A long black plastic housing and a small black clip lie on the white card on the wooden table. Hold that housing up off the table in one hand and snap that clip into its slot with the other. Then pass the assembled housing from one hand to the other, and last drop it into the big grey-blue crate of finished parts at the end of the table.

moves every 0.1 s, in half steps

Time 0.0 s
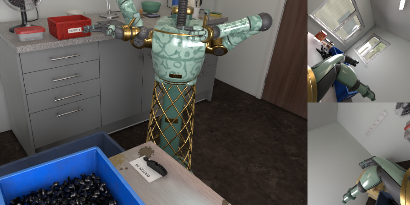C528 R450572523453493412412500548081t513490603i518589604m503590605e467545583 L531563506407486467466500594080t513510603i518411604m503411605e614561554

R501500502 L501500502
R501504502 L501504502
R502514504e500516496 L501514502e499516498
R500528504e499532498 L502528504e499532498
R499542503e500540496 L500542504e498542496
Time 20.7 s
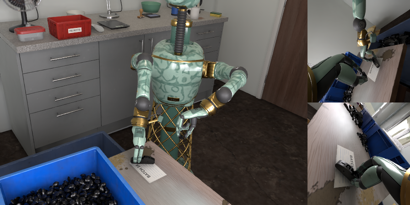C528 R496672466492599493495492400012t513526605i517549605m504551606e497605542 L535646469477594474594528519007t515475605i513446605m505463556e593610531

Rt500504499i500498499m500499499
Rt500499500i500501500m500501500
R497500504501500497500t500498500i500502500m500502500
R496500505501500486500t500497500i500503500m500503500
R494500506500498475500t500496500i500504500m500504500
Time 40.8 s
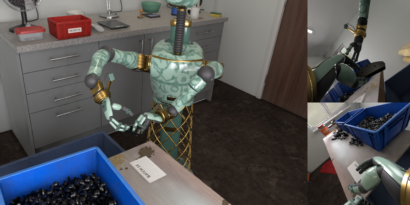C528 R486640480590543504481546413041t512513604i518566605m504566605e456604554 L492661494441558444537581545011t513477604i513445605m505463553e560613532

L437562548506520494500e488584491
Re503506494 L442568545504520495500e489592497
L449572541504518495500e489596506
L457570534504516495500e487594514
L467560527503512496500e488576520
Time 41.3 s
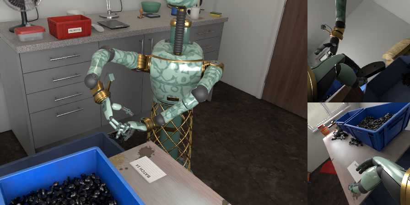C528 R485640480590543504481546413041t512513604i518566605m504566605e456603554 L474681507434564460550577541011t513477604i513445605m505463553e557637533

L478546519504508498500e493560520
L491526512502504499500
L500508504
hold
hold
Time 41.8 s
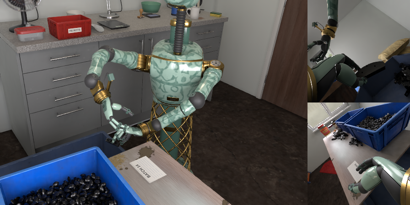C528 R486640480590543504481546413041t512513604i518566605m504566605e456603554 L471688509434565463552576540011t513477604i513445605m505463553e556644536

hold
L504500503
R504510503e499522494 L504508503e498512501
R504526503e499538494 L504522503e498528501
R502540504e502546495 L501538502e497542504
R503550505e502550495 L501550502e496550505
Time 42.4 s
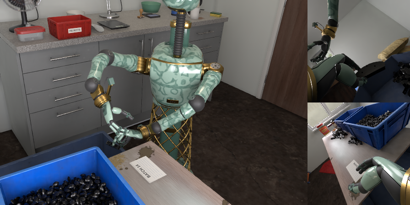C528 R486646480590543503481546413041t512513604i518566605m504566605e455609554 L471693509434565463552576540011t513477604i513445605m505463553e556650536

R503548505e502552495 L504550503e496550505
R502544504e502550495 L504544503e499546503
R505538504e503546494 L501538502e498542501
R505534504e504546495 L501532502e499538498
R502524504e504540495 L504522503e503530496
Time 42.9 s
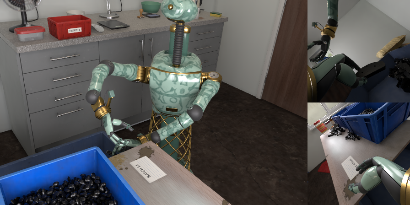C528 R486658480590543503481546413041t512513604i518566605m504566605e455621554 L470705509434565463552575540011t513477604i513445605m505463553e556662536

hold
hold
hold
hold
Lt501488496i502513496
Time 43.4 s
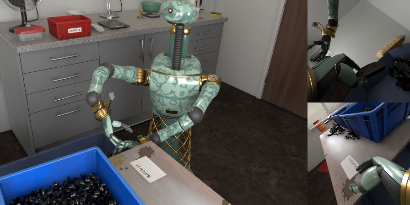C528 R486659480590543504481546413041t512513604i518566605m504566605e455623554 L471706509434565463552576540011t513477604i513445605m505463553e556663535

Lt500494499i501506499
L504498503t500501500i500499500
R505500504 Lt500502500i500498500
Lt500503500i500497500
L504496503t500503500i500496500
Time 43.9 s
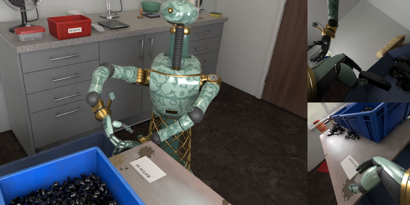C528 R486659480590543504481546413041t512513604i518566605m504566605e455622554 L471706509434565463552576540015t513480604i513442605m505463553e556663535

R502500504 L510486506t500508500i500491500m500501503
L517472511t500511500i500488500m500501506
L524456515m500501506
L525444516m500500505
L523440513m500500504
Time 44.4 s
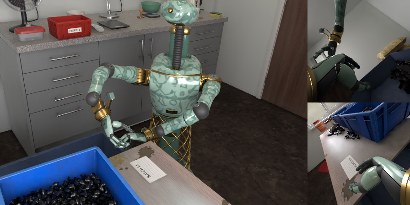C528 R486659480590543504481546413041t512513604i518566605m504566605e455623554 L476696512434565463552575540031t513491604i513430605m505464560e561655531

L519442510
L514454509
L508468507
L505482504
hold
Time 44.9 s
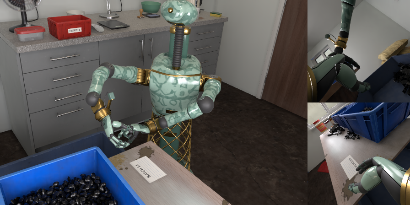C528 R486659480590543504481546413041t512513604i518566605m504566605e455623554 L478687513434565463552575540032t513492604i513430605m505464562e565646529

hold
hold
hold
hold
hold
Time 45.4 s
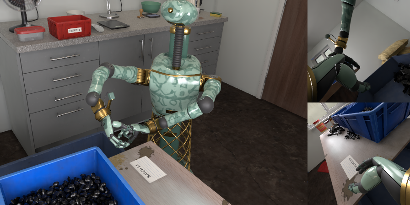C528 R486659480590543504481546413041t512513604i518566605m504566605e455623554 L478687513434565463552576540032t513492604i513430605m505464562e565646529

hold
hold
hold
hold
hold
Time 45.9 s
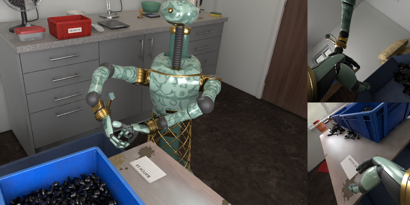C528 R486659480590543504481546413041t512513604i518566605m504566605e455623554 L478687513434565463552576540032t513492604i513430605m505464562e565646529

done
